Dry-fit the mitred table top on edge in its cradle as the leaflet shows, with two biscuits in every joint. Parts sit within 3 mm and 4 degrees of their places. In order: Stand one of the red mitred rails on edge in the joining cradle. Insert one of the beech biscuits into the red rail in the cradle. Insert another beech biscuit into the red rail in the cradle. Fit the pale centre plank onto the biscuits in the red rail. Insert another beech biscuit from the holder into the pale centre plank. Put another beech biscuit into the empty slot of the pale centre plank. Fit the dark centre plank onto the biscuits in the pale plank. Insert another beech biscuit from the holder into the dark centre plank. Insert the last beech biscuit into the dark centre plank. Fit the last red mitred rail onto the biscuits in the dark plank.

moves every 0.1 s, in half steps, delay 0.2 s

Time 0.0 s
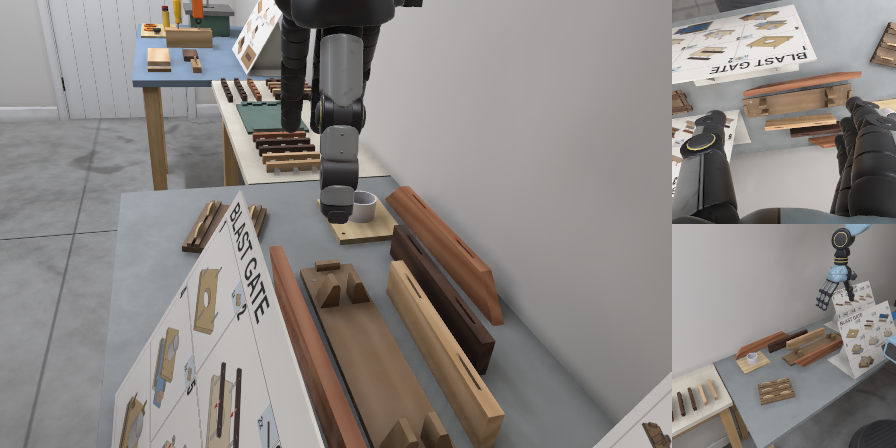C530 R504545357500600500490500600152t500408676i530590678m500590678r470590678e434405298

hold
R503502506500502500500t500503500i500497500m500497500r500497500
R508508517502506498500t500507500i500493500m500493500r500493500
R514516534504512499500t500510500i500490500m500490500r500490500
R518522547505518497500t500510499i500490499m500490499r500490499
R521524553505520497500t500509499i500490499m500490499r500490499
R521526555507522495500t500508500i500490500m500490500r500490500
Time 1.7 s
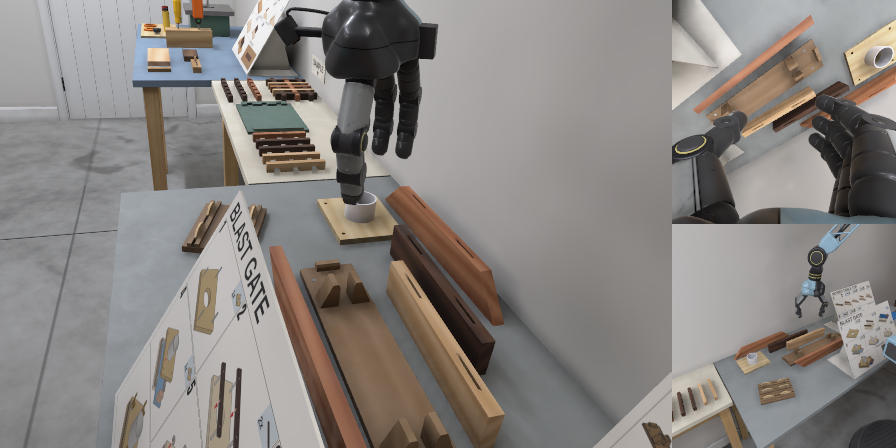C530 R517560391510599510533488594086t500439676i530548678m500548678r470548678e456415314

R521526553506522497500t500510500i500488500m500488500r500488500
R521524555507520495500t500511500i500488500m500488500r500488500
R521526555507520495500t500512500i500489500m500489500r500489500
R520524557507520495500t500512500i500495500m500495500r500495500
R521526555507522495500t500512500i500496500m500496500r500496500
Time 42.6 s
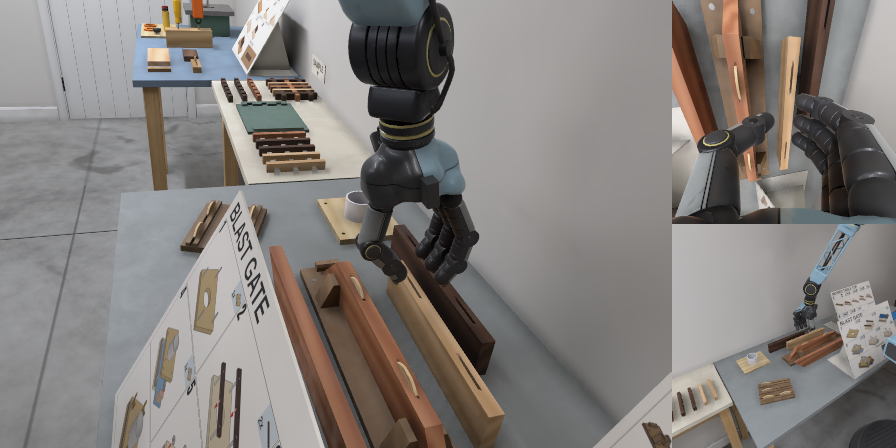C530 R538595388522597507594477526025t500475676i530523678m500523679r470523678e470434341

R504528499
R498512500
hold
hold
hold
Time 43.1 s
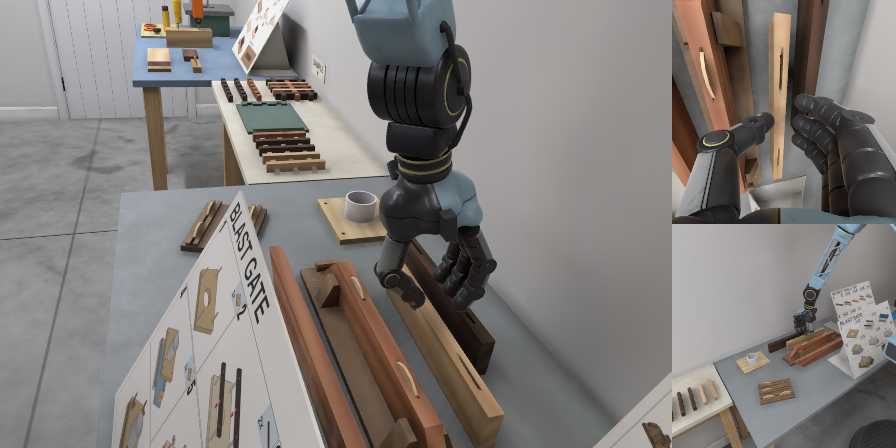C530 R543603386524597507593475526025t500475676i530523678m500523679r470523678e475439344

hold
R500508498
R500518498
R500526498
R500528500
R500526500
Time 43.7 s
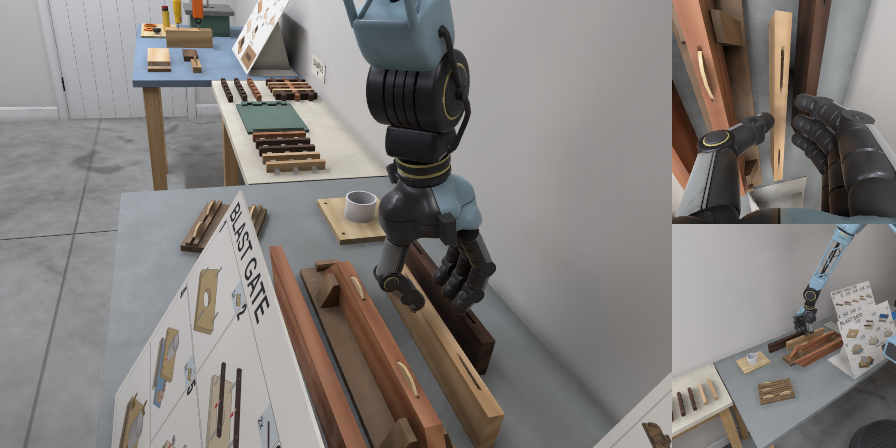C530 R543604386524597507593475526025t500475676i530523678m500523679r470523678e475440345

R500526500
R498522500
R498516498
R499508494
R500504488
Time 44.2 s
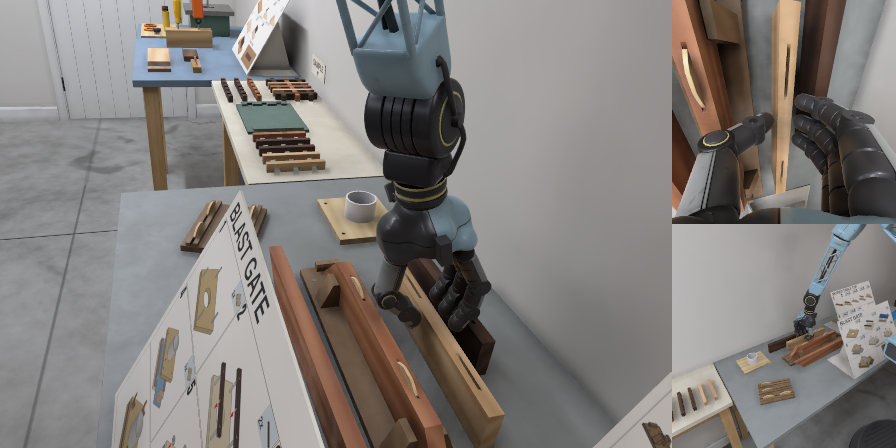C530 R543611386524597507593475526025t500475676i530523678m500523679r470523678e478445348

R500502486
R498500488
R499500492
hold
hold
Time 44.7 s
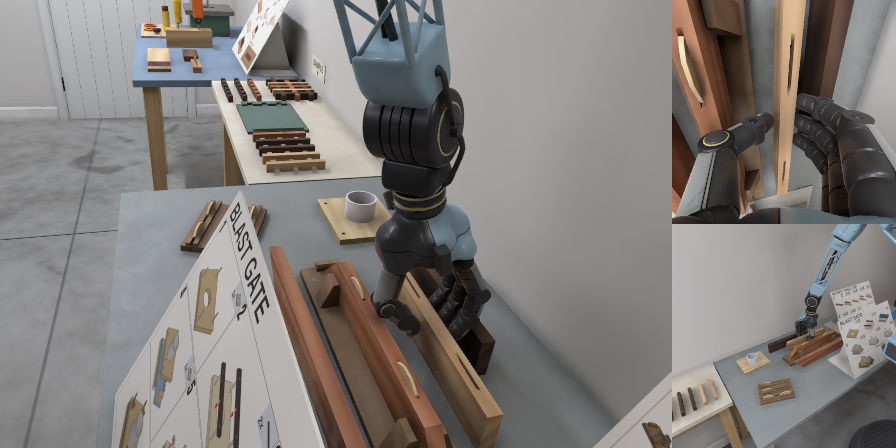C530 R542612384524597507593475526025t500475676i530523678m500523679r470523678e478445347

hold
hold
R501498494
R501498490
R504500486
R504502484
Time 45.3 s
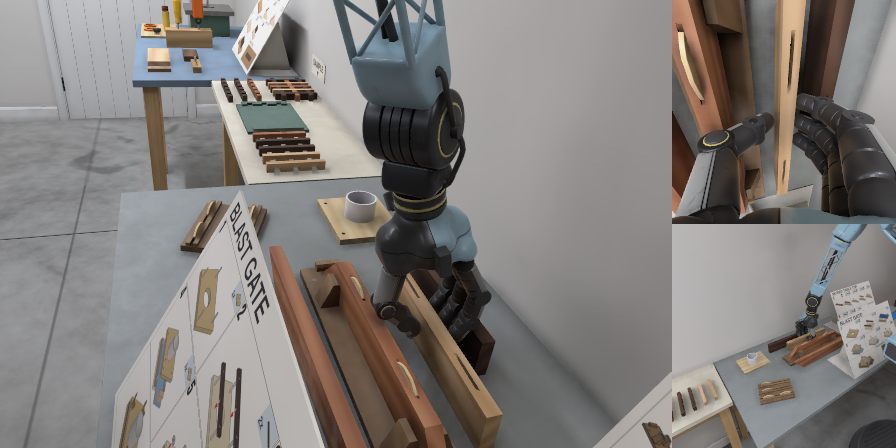C530 R543612383524597507593475526025t500475676i530523678m500523679r470523678e478445347

R504506486
R503508492
hold
hold
hold
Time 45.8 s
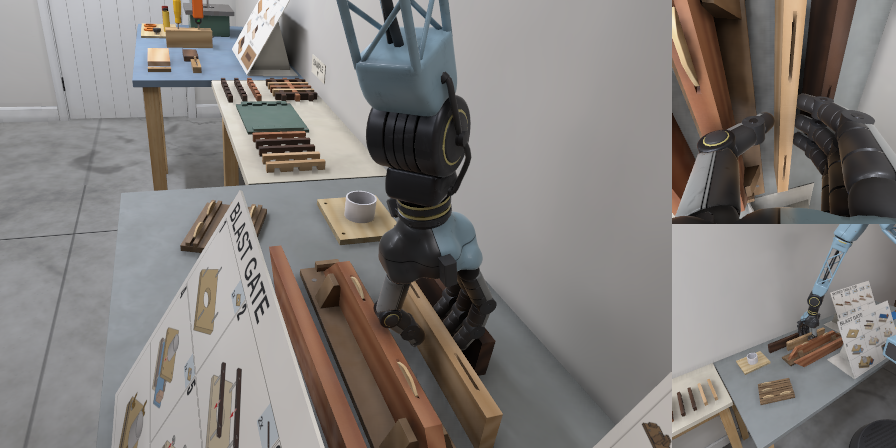C530 R544613380524597507593475526025t500475676i530523678m500523679r470523678e480445346

Rt500502500i500498500m500497500r500498500
Rt500505500i500495500m500494500r500495500
Rt500505500r500495500
Rt500505500i500495500m500493499r500494500
Rt500501500i500495500m500498499r500494500
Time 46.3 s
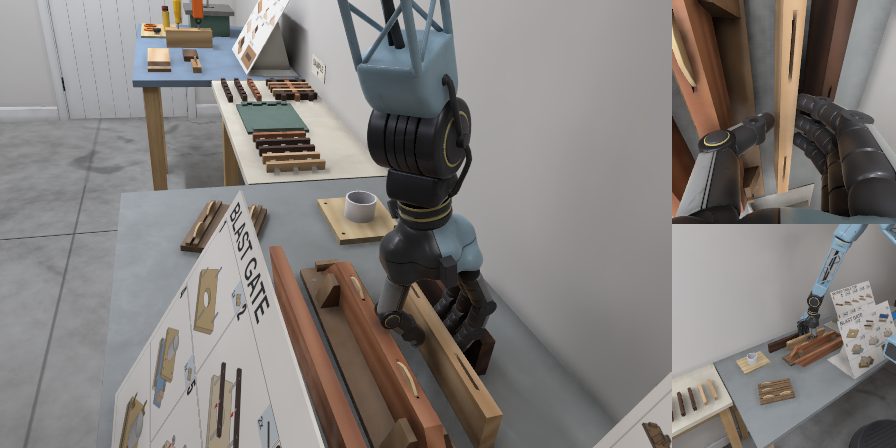C530 R544614380524597507593475526022t500476676i530521678m500521679r470522678e480445346

Rt500506498i500497499m500496499r500497499
Rt500517493i500493497m500491497r500493497
Rt500527487i500488494m500486494r500488494
R500498498t500529486i500486494m500485494r500486494
R500488498m500484494r500485494
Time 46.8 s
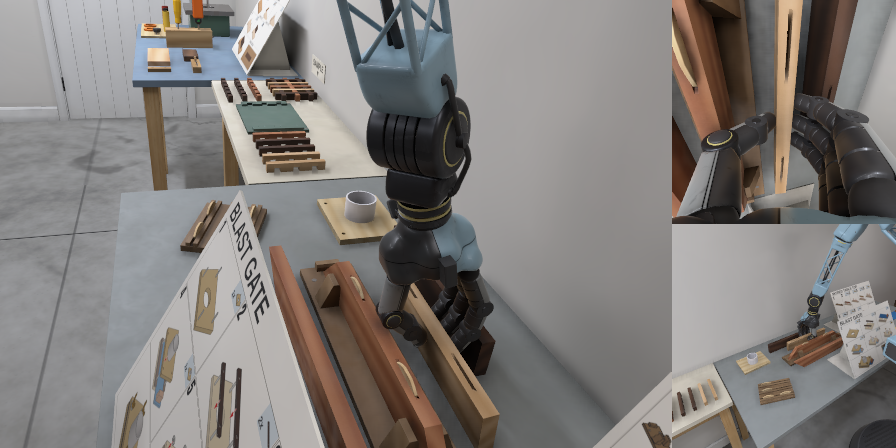C530 R544614380524597507593475526016t500479676i530518678m500518678r470518678e480445346

R500472500
R498454500
R496440499
R488432496500498502500
R479426493499498504500
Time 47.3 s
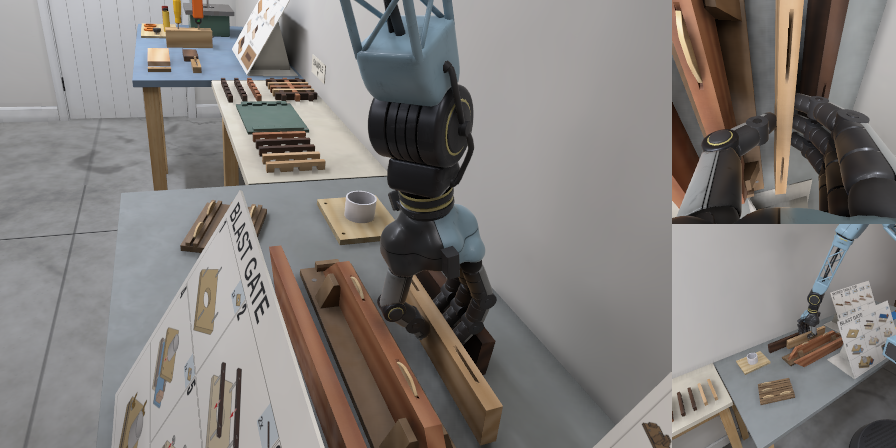C530 R543608380524597507593475526014t500480676i530517678m500517678r470517678e477440342

R462426485499498508500e472448442
R446432483496498512500e470450439
R436446477496498514500e471458448
R438462479496496514500
R450484485496496512500
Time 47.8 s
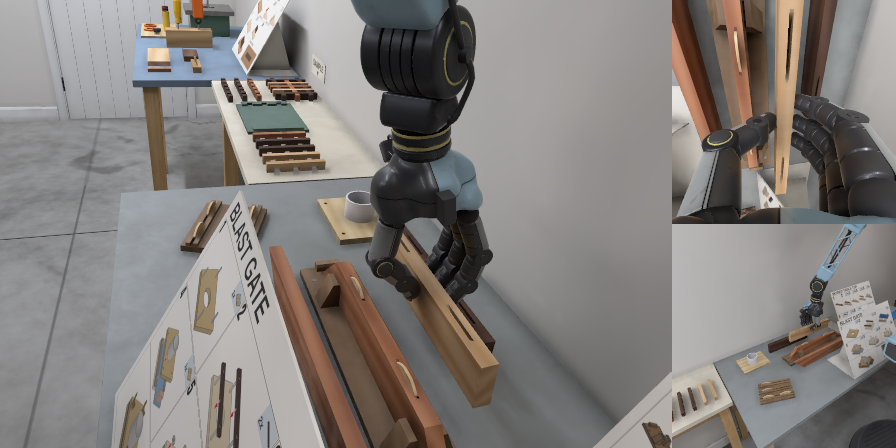C530 R536592377520598506594479527014t500480676i530517678m500517678r470517678e470430332

R465504489497498510500
R483518494
R494518497
R498512498
R500504500
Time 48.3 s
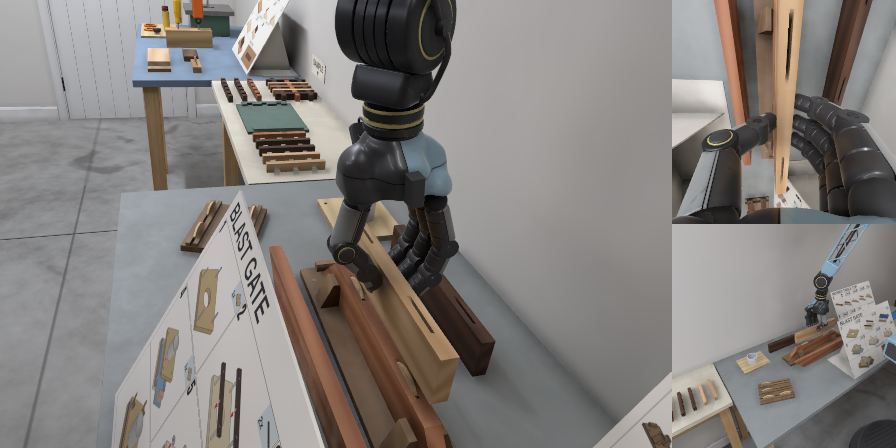C530 R525589374511599504595488530014t500480676i530517678m500517678r470517678e467426327

hold
hold
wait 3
R498502498500500498500
R498508498
R498510498500500498500
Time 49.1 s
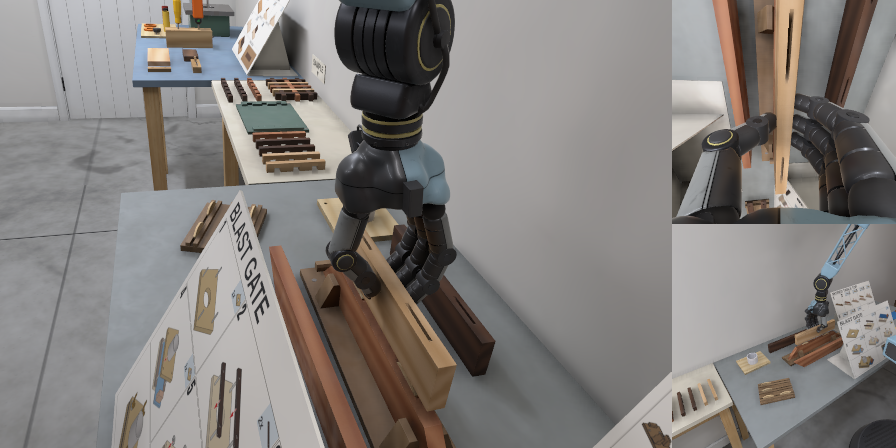C530 R525591374511599504595488529014t500480676i530517678m500517678r470517678e468427328

R498510500
R498508500
R500506500
R500506500
R500506500
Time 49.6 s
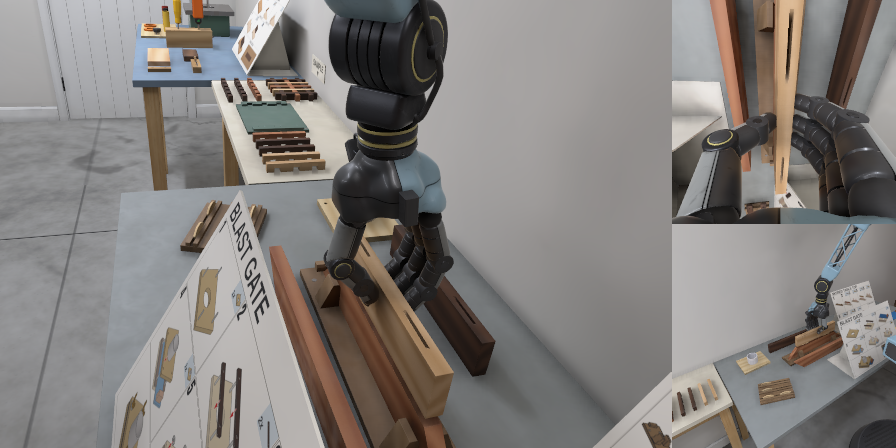C530 R524593373512599504595487530014t500480676i530517678m500517678r470517678e469428329

R500506498
R500508498
R500508500
R498508500
hold
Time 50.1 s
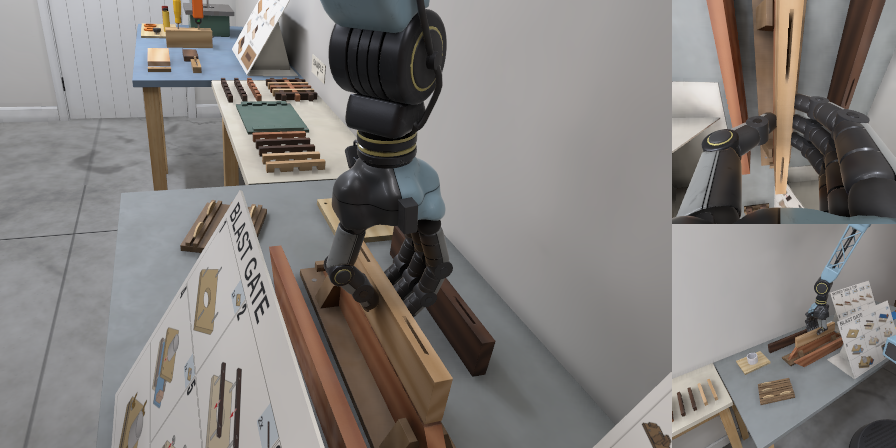C530 R525595373513599504595487529014t500480676i530517678m500517678r470517678e470429330

hold
hold
Rt500514494i500493497m500492497r500493497
Rt500499500i500499500m500499500r500499500
R500502500i500501500m500501500r500501500
R500500500
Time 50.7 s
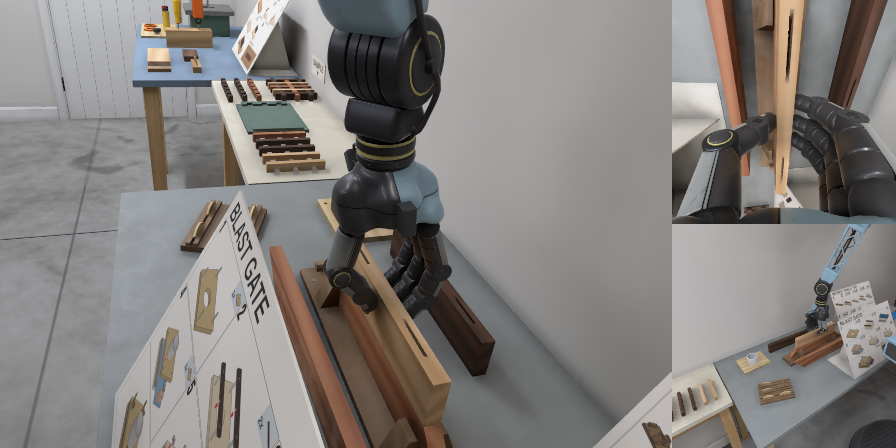C530 R525596374513599504595487529014t500480675i530517678m500517678r470517678e470429331

Rt500500499i500501500m500501500r500501500
Rt500499500i500501500m500501500r500501500
Rt500496500i500504500m500504500r500504500
Rt500496500i500504500m500504500
hold
R500496500t500499500m500502500r500502500
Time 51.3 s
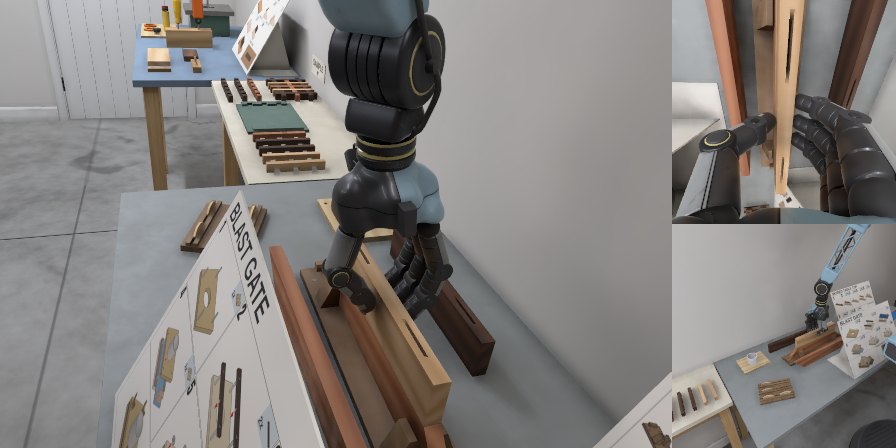C530 R525596374513599504595487529022t500476676i530521678m500521678r470521678e470429331

R500486498i500501500
R500472498
R500456500
R497448504
R488446511500502500500
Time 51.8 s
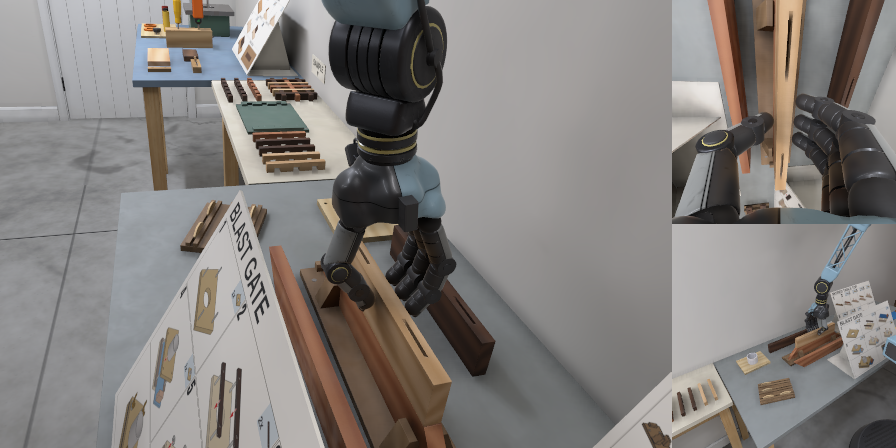C530 R525594373513599504595487530026t500474676i530523678m500524678r470524678e469428330

R474454525500504500500
R453476546500506502500
R437498562500508502500
R428512573500510502500
R423514576500512502500
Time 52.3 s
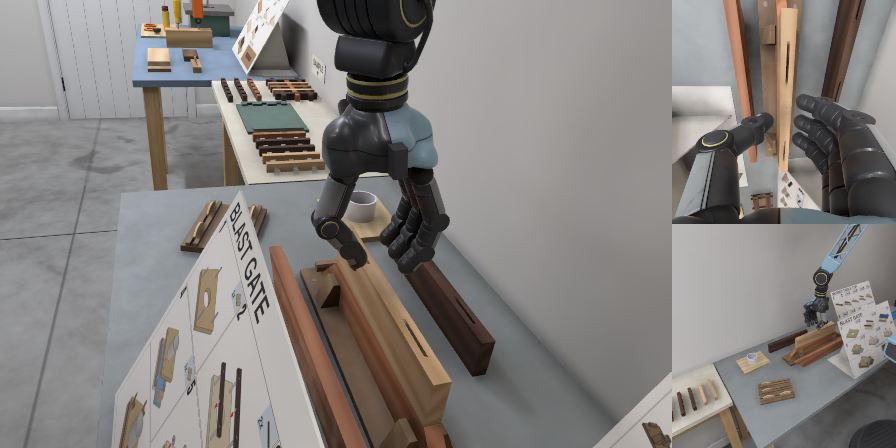C530 R520582378513599504595487527026t500474676i530524678m500524678r470524678e460422328

R421516578500512502500
R421518578500512502500
R423516578500512502500
R423516578499512504500
R421516578499510504500e473516551
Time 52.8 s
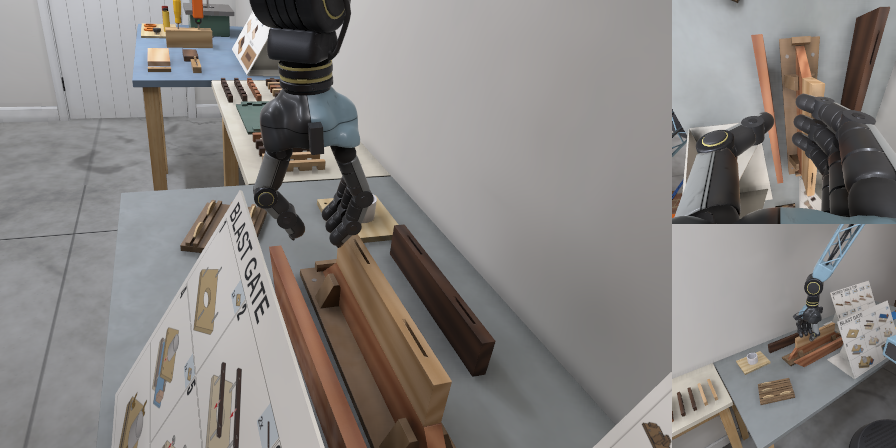C530 R498587399511599502598489516026t500474676i530524678m500524678r470524678e450424346

R421518576500510502500e471518551
R421516576500510502500e467516552
R421514578502512502500
R423516578502512502500
R423516576500512502500
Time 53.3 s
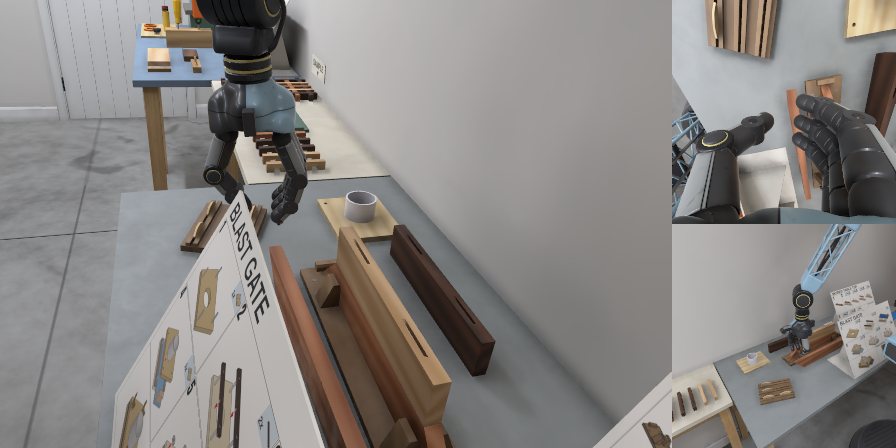C530 R478591419509600501599491507026t500474676i530524678m500524678r470524678e441428360

R421518574500510502500
R426522573502510502500
R435532564502508502500
R449544552500508502500
R465554536
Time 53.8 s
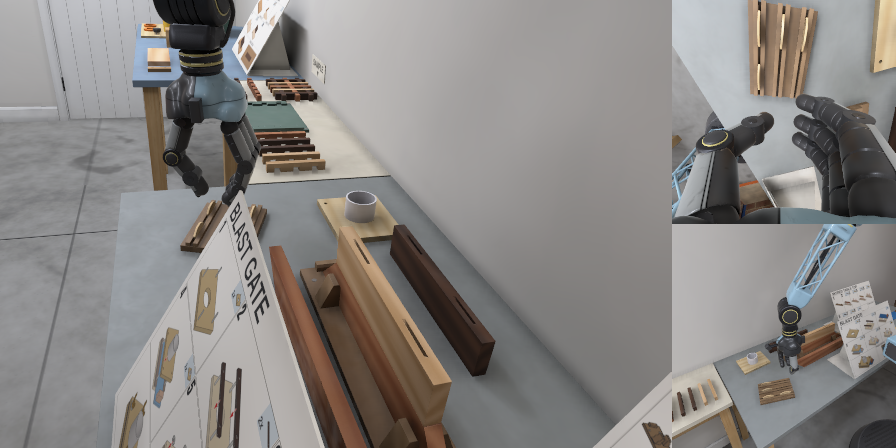C530 R458596439507600500600493496026t500474676i530524678m500524678r470524678e431435374

R477554523502504500500
R488552511
R494546503
R498534500
R500520500
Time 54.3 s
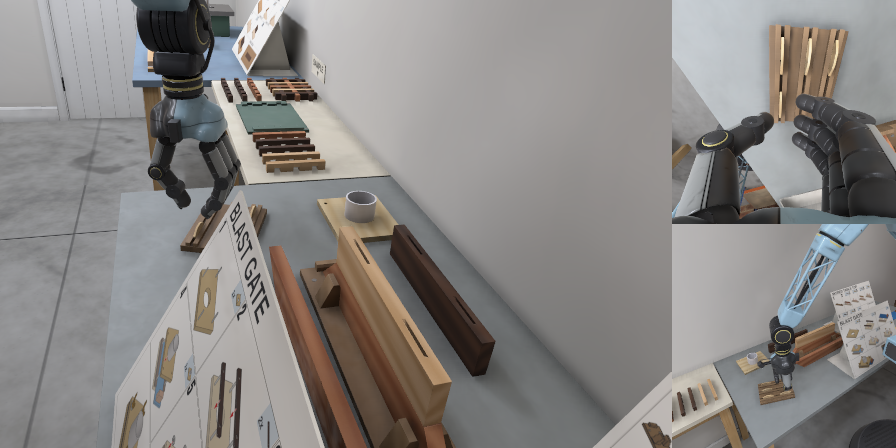C530 R451608446507600500600493493026t500474676i530524678m500524678r470524678e429443383

R500508498
R500504498
hold
hold
hold
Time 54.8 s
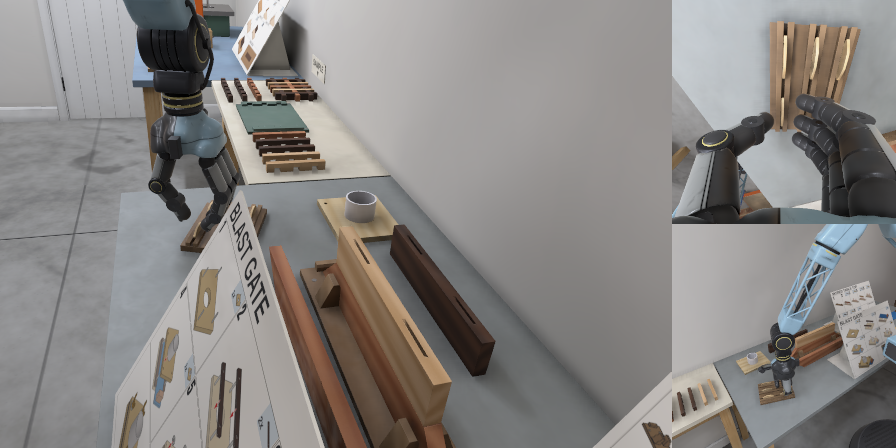C530 R451613446507600500600493493026t500474676i530524678m500524678r470524678e430447386

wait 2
R500508498t500502500i500498500m500497500r500497500
R500518498t500504500i500495500m500494500r500495500
R500522498t500504500r500495500
R500520500t500504500i500495500m500496500r500495500
R500516498t500502499i500499499m500498499r500498499
R500514498t500509497i500495498m500494498r500495498
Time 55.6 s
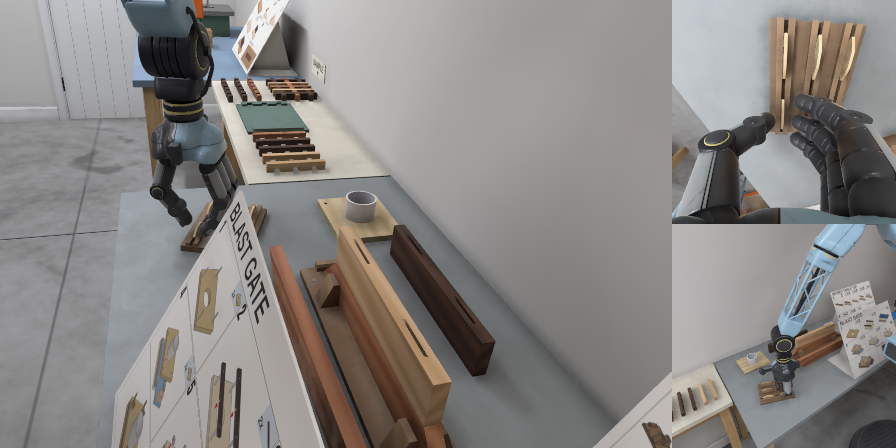C530 R451616446507600500600493493019t500477676i530520678m500519679r470520678e430448387

Rt500502500i500499500m500499500r500499500
Rt500503499i500498500m500498499r500498500
Rt500508497i500495499m500495498r500495499
Rt500498501i500501500m500501500r500501500
Rt500503500i500499500m500499500r500499500
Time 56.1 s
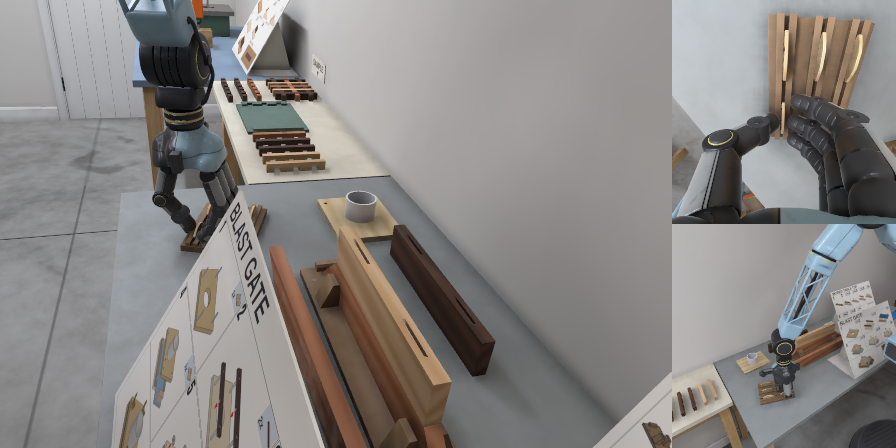C530 R451619445507600500600493493010t500482674i530517677m500515678r470516678e430450389

Rt500495503i500503501m500504502r500503501
Ri500502501r500502501
hold
hold
Rt500500501m500499500
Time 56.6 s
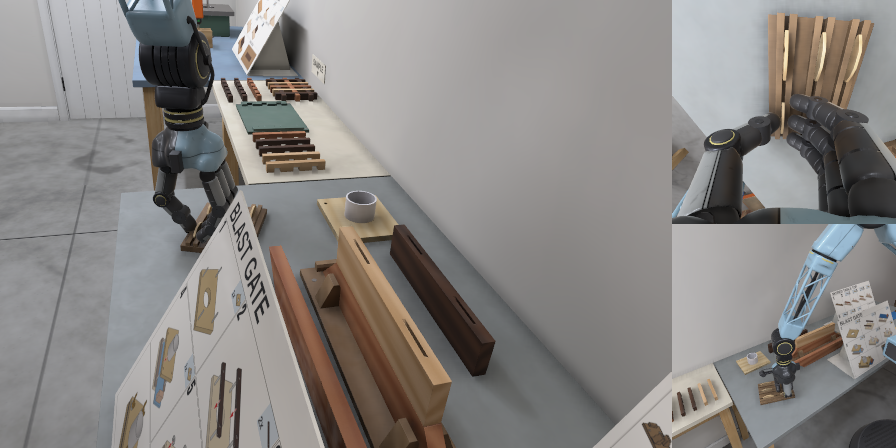C530 R451619445507600500600493493010t500483675i530516677m500516678r470516678e430450389

Rt500504500i500497500m500496500r500496500
Rt500505500i500496500m500495500r500495500
Rt500501500i500495500m500495500r500495500
R500500500i500495500m500495500r500495500
Ri500495500m500494500r500495500
Ri500495500r500495500
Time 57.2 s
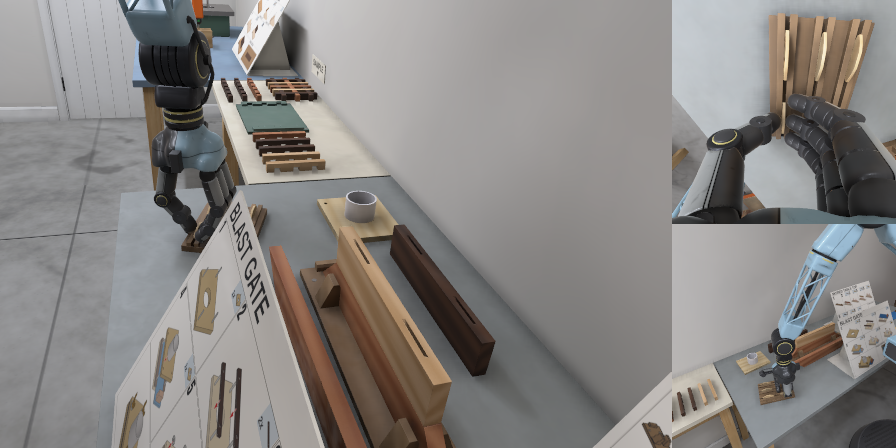C530 R451618446507600500600493493005t500483676i530512678m500511678r470512678e430450389

Rt500502499i500501500m500499499r500499499
Rt500504499i500501500m500499499
Rr500500499
hold
hold
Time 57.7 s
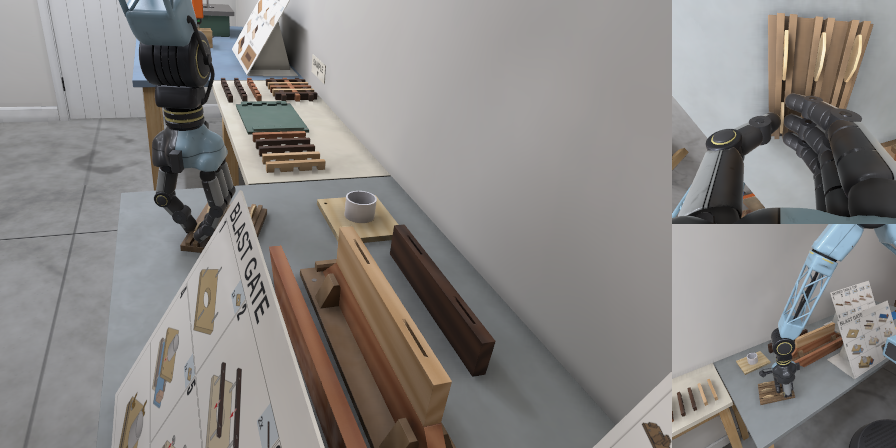C530 R451618446507600500600493493002t500484676i530511678m500510678r470510678e430450389

hold
R500498500
R500496500
R500492500
R500484498i500499499m500498499
R500476498i500499500r500499500
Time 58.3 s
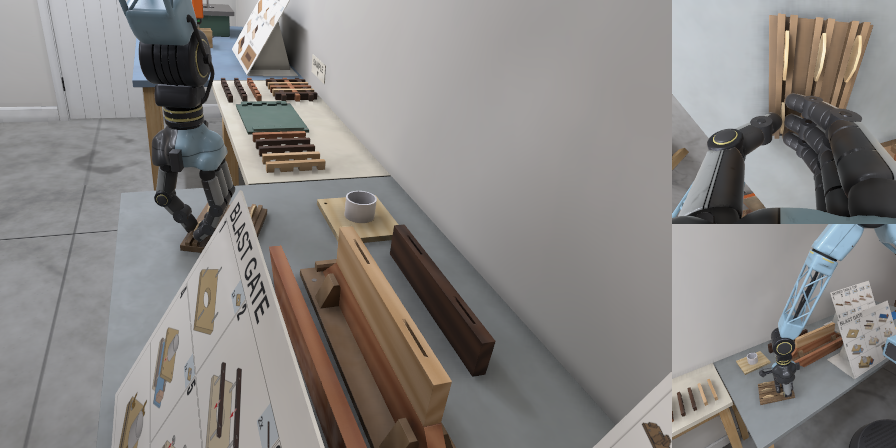C530 R451618446507600500600493493002t500485676i530511678m500510678r470510678e430450388

R503466496
R505458495
R510448489r500499500
R517446482500498500500
R529446468500496500500e519458452
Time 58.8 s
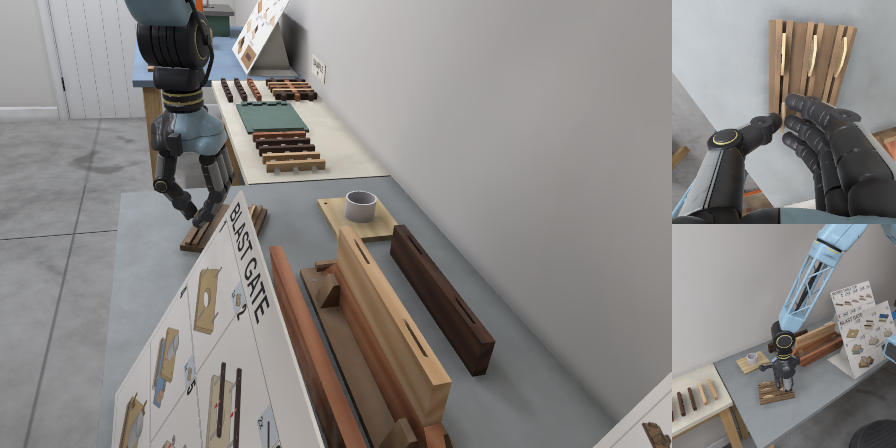C530 R452610445507600500600493493001t500485676i530510678m500510678r470509678e429445385

R541450453500494500500e527458447
R555460437500494500500e534460444
R565470424498492500500e536466442
R570476417498490500500
R572478417500490500500
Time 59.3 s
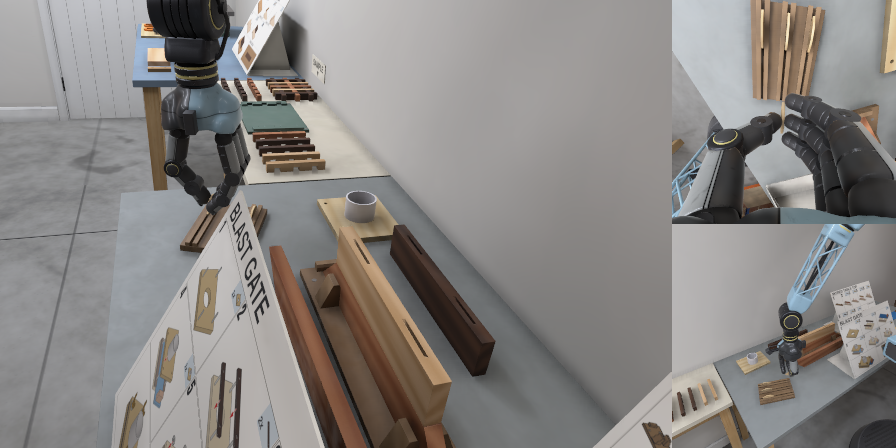C530 R463597431507600501600493498001t500485676i530510678m500510678r470508678e436433370

R572478417500490498500
R572478417498490498500
R570478417498490500500
R572478417500490500500
R572480415500492498500
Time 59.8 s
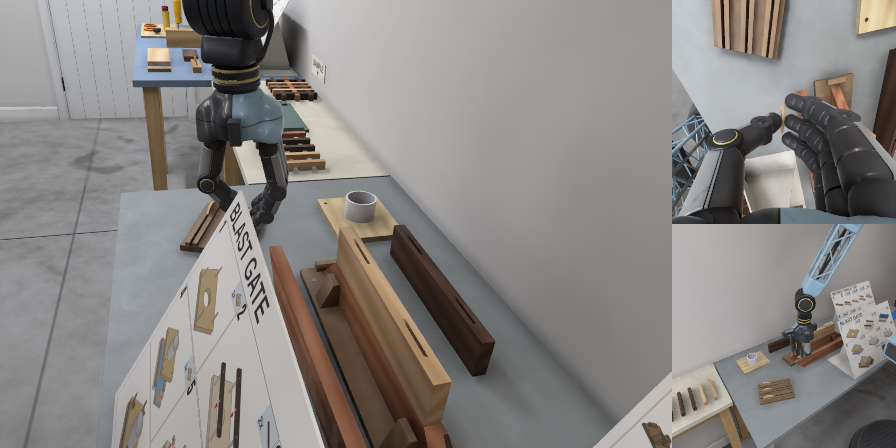C530 R480592413508600501599492506001t500485676i530510678m500510678r470508678e443427357

R572478417500492498500
R570478417498490500500
R574478417498490500500
R572480415498490498500
R570480417500490498500
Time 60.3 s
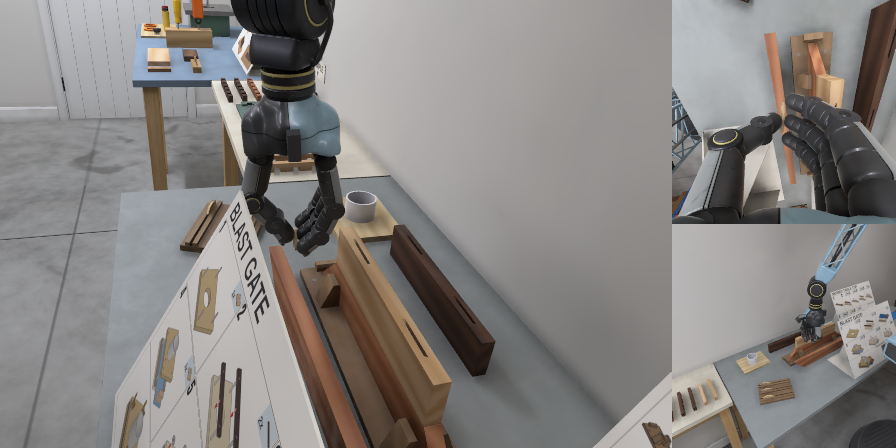C530 R498587391509600502599491515001t500485676i530510678m500510678r470508678e452422341

R570478417500490498500
R572478417500492500500
R572480419500492498500e528494431
R572480419500492498500e527496433
R565486424500492498500e524500445
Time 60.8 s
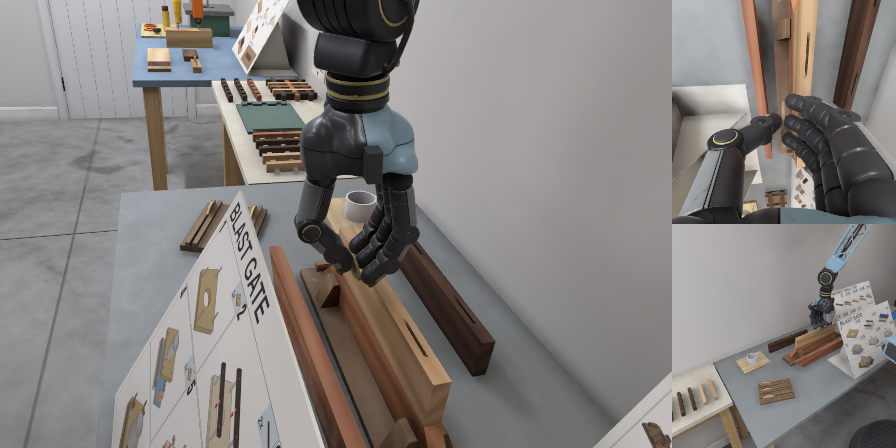C530 R518581368510599503597490524001t500485676i530510678m500510678r470508678e460419321

R553496437500492500500e522506459
R538518457500494500500
R524534473
R510536487
R503526496
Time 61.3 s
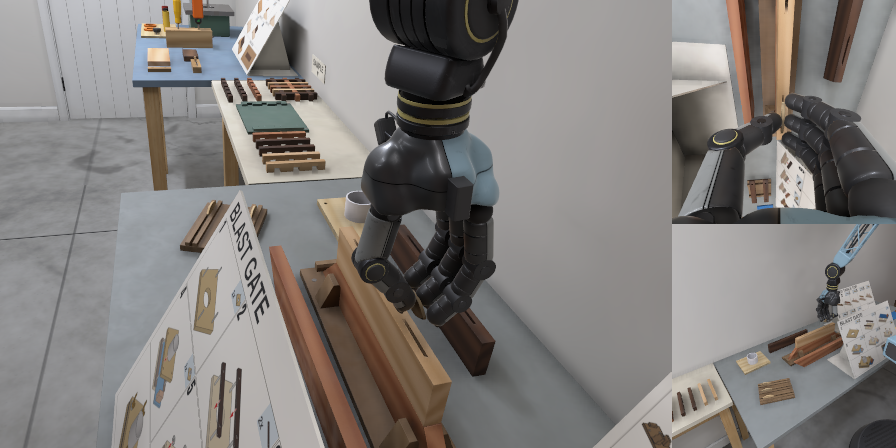C530 R530582354510599504595489529001t500485676i530510678m500510678r470508678e465420312

hold
hold
hold
hold
R500500500
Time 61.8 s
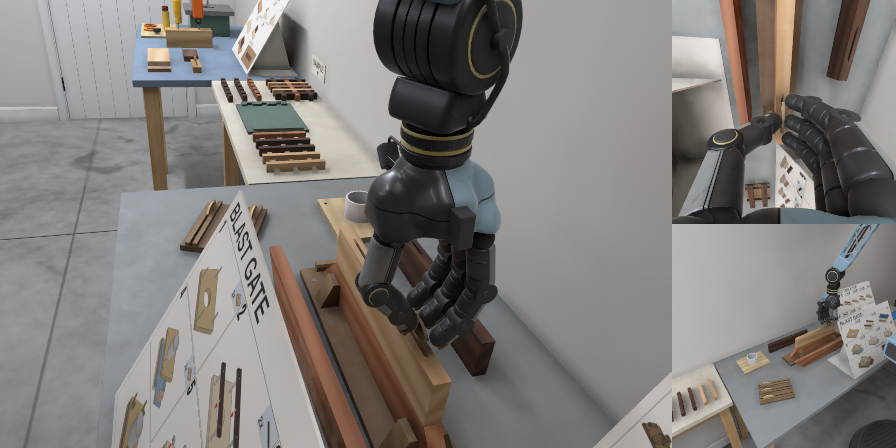C530 R531586353510599504595489529001t500485676i530510678m500510678r470508678e469423313

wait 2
R500504502
R500508502
R500510502
R500508502
R500506500
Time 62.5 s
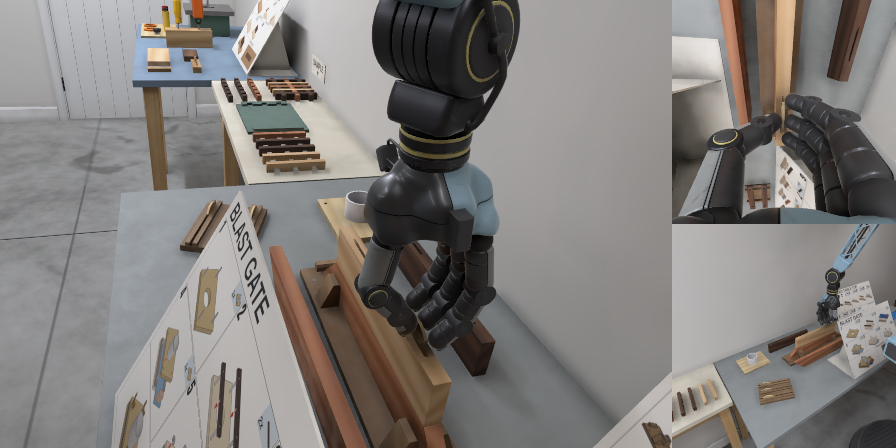C530 R531587354510599504595489529001t500485676i530510678m500510678r470508678e470424313

R500506500
R500506500
R500506500
hold
hold
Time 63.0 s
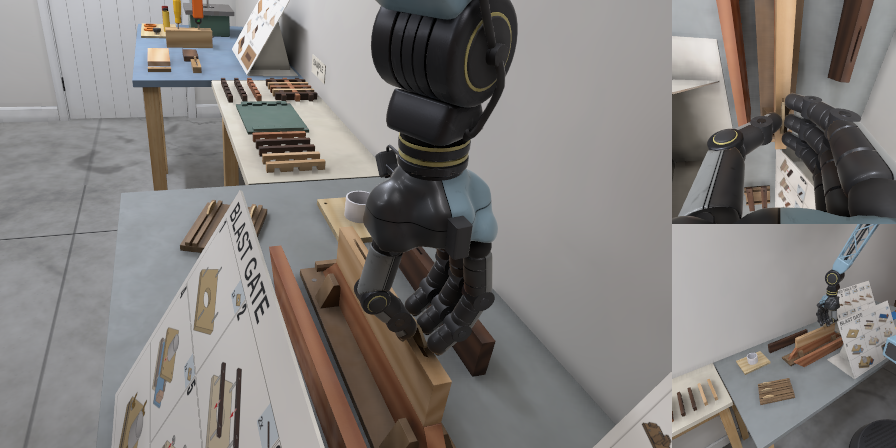C530 R531589354510599504595489529001t500485676i530510678m500510678r470508678e470425314

hold
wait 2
R500504500
R500506500
hold
hold
